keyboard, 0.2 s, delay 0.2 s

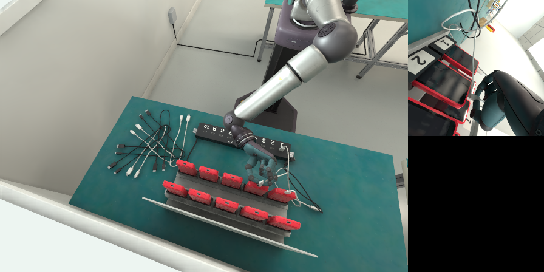R 143 591 122, -21 4 -98, 98 -3 -21, 0, tips 15 35 105, 19 56 108, 7 45 63, -10 43 56, -22 42 51. Base. Camera 754, -5 89 45, 100 6 0

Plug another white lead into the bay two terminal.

> d1 w1 k2 q3
